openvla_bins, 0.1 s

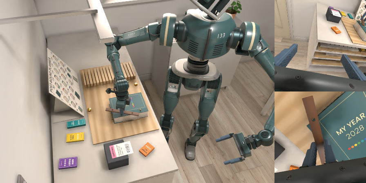R -87 114 1405, -3 70 71, 18 -70 69, 19. L 422 296 1185, -89 37 27, -12 -76 64, 110. Base. Camera 1199, 2 -70 -72

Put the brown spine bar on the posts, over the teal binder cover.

135 130 126 129 119 117 1 128 128 128 128 128 128 255 128 128 128
